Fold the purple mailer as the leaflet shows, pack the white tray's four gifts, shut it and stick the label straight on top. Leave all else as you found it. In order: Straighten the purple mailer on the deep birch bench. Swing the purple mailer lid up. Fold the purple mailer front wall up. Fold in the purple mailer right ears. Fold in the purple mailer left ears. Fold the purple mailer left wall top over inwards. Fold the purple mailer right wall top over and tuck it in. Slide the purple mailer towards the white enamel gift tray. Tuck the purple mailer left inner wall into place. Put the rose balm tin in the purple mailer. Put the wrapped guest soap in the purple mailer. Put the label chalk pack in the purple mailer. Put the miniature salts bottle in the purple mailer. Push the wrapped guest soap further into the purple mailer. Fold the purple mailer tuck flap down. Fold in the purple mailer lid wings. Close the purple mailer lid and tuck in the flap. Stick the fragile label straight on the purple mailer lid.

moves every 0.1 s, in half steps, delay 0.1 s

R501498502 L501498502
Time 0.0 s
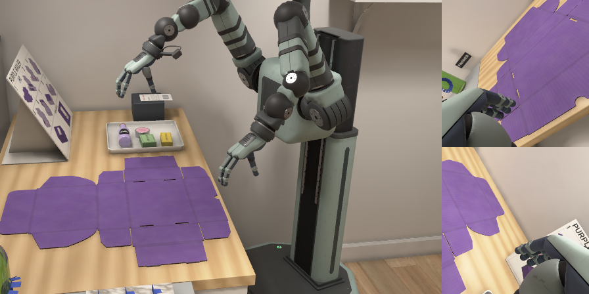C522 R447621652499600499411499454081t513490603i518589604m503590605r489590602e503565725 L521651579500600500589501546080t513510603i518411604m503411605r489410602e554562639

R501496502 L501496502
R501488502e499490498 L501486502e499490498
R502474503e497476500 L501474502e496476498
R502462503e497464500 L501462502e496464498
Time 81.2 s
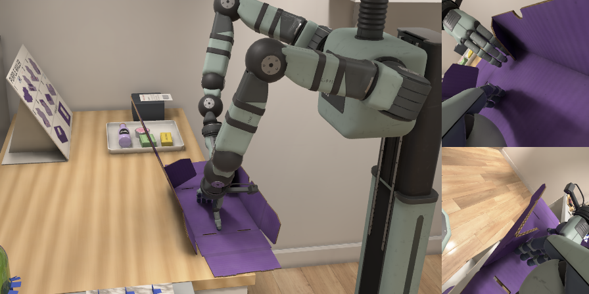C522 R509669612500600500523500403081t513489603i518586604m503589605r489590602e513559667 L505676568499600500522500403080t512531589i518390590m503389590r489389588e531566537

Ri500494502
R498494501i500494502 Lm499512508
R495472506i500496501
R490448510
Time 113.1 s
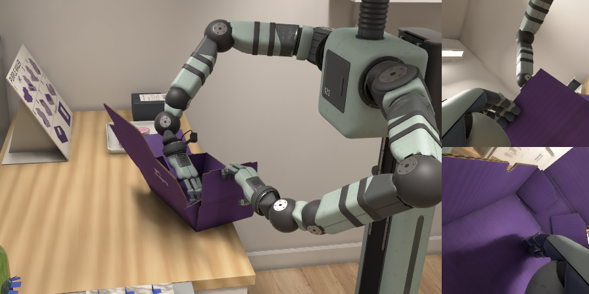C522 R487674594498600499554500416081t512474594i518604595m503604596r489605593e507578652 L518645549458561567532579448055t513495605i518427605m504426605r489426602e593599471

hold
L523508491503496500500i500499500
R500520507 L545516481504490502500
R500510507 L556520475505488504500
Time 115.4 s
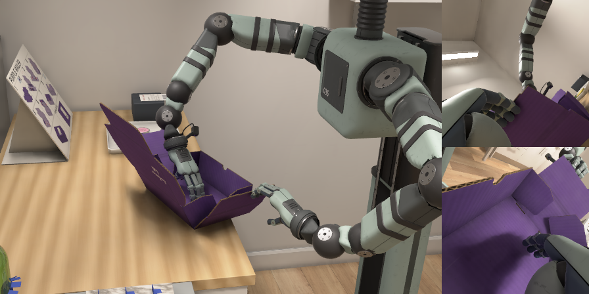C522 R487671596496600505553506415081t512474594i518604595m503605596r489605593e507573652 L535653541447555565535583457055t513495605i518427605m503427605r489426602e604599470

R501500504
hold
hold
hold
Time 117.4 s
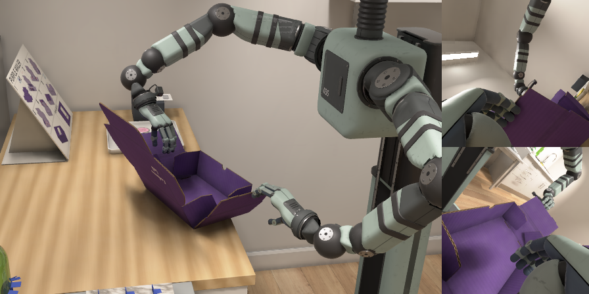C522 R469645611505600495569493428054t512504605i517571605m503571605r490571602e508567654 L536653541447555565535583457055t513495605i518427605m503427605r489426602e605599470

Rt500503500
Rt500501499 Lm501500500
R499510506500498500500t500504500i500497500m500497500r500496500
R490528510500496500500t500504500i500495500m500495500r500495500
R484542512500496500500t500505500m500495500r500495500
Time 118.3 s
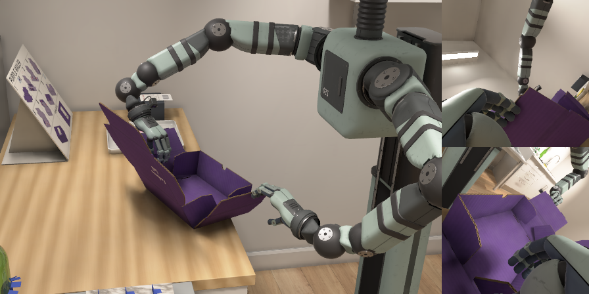C522 R466659613505600495571493430035t513513605i517562605m503561605r490562602e506580649 L536653541447555565535583457055t513495605i518427605m504427605r489426602e605599470

R504518499t500504500i500495500m500495500r500495500
R504502499t500505500i500495500m500495500r500495500
R504498499t500505500i500495500m500495500r500495500
R504498499t500505500i500495500m500494500r500495500
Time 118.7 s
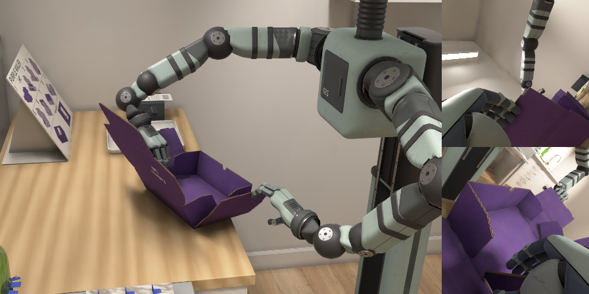C522 R466661613505600495571493430026t513518605i517556605m503556605r490557602e506582649 L536653541447555565535583457055t513495605i518427605m503427605r489426602e605599470

R506498498t500505500i500495500m500494500r500495500
Rt500505500i500495500m500494500r500495500
Rt500505500i500495500m500494500r500495500
Rt500505500i500494500m500494500r500495500
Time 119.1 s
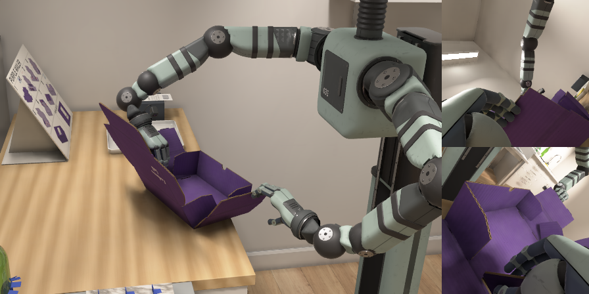C522 R467661612505600495571493430014t513523605i517550606m503549606r490551602e506582649 L536653541447555565535583457055t513495605i518427605m503427605r489426602e605599470

Rt500505500i500494500m500494500r500495500
Rt500506500i500494500r500495500
Rt500506500r500495500
Rt500506499i500497499
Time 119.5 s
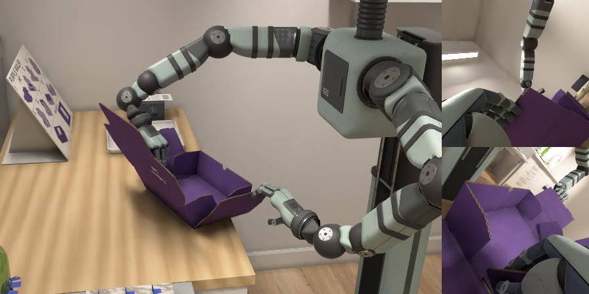C522 R467661612505600495571493430002t513529605i517544606m503543606r490545602e506582649 L536653541447555565535583457055t513495605i518427605m503427605r489426602e605599470

Rt500507498i500495498m500497499r500496500
Rt502517493i499489495m500494497r500495500
Rt503526487i499483492m501492495
R505500504t503527486i499483492m501492495
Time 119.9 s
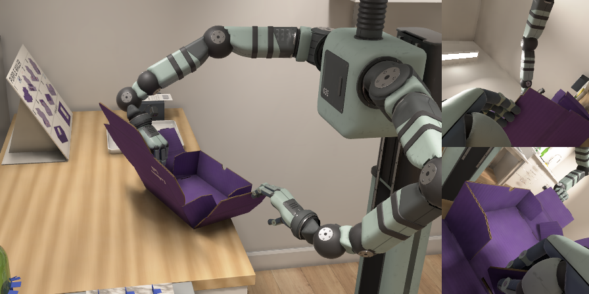C522 R467661612505600495571493430000t513532604i517543605m503542605r489540603e506582649 L536653541447555565535583457055t513495605i518427605m503427605r489426602e605599470

R510506508t503526487i499482492m501491495r501495497
R514510510r501494497
R514512510i499481491
R513512508i498482491m501493496r501497498
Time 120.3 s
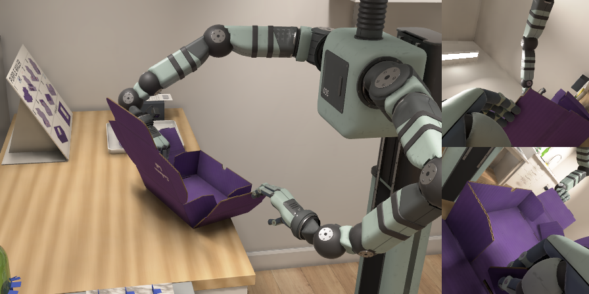C522 R468662613505600495571493430000t514532604i518542606m503540605r489538602e506581650 L536653541447555565535583457055t513495605i518427605m503427605r489426602e605599470

R514514510
R511516509
R510516510
R509518509
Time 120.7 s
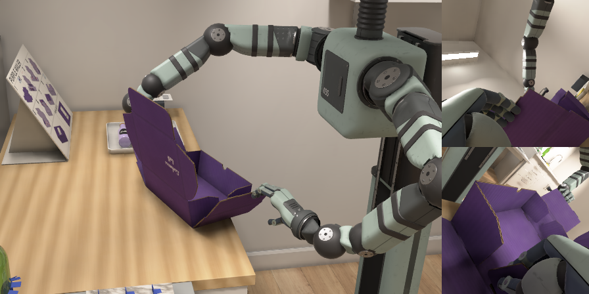C522 R470665614505600495571493430000t514532604i518542606m502540604r489538601e507581652 L536653541447555565535583457055t513495605i518427605m503427605r489426602e605599470

R506520505
R505518504
Rt501526486m502494497r501498499
hold
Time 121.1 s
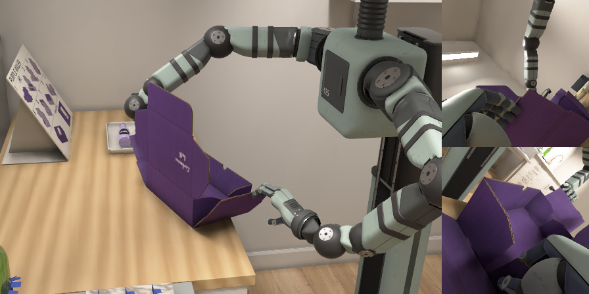C522 R471668615504600495571493430000t514532604i518543606m502540604r489538601e507582652 L536653541447555565535583457055t513495605i518427605m503427605r489426602e604599470

hold
hold
L502512510500496500500
Rt500526488 L502524520501492502500
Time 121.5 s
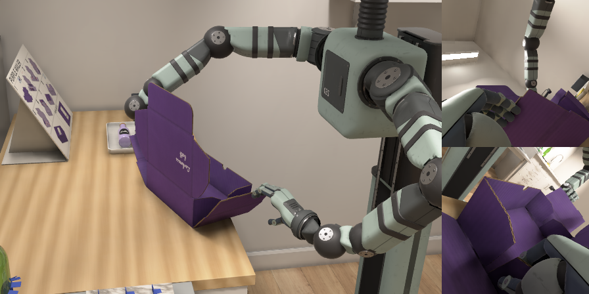C522 R471668615504600495571493430000t514532604i518543606m503540604r490538601e507583652 L536655542446555564536583458055t513495605i518427605m503427605r489426602e604599470

L484510529501498502500
L461490532500508500500m501500500
L445490526500514500500
L440504523501514502500
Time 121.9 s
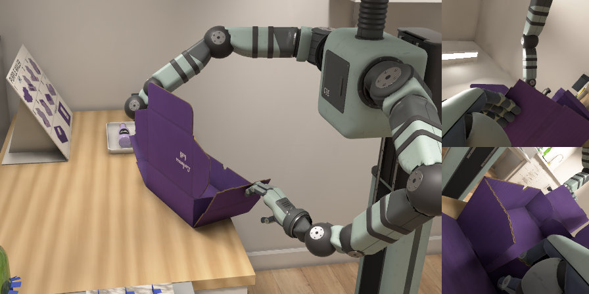C522 R471668615504600495571493430000t514532604i518543606m503540604r490538601e507583652 L528655547449554567533584457055t513495605i518427605m504427605r489426602e597604471

L438510524501514502500m500499500
L444510528501512502500
L452500539501508502500
L463492548
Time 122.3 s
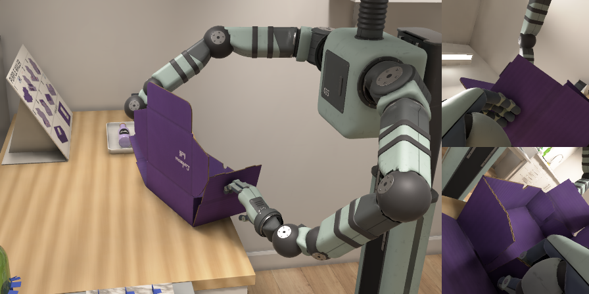C522 R471668615505600495571493430000t514532604i518543606m503540604r490538601e507582652 L516656554454552572528585456055t513495605i518428605m504427605r489426602e586609475

L480492534
Rt499526487i498481491r500499499
hold
Li499498500
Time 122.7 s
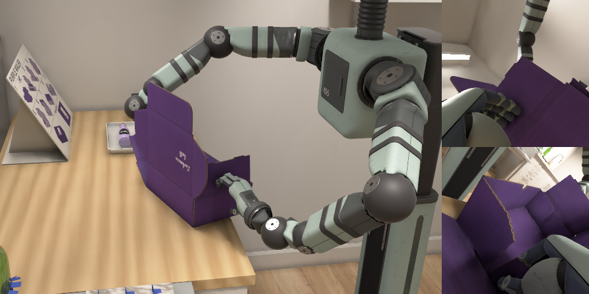C522 R471668615504600495571493430000t514532604i518543606m503540604r489539601e507582652 L515655557454553571528585456055t513495605i518428605m504426605r489426602e583610476

L498498504
L490496514
L481492525503498500500
L476492532504498502500i500497500e482520515
L475492534501500502500
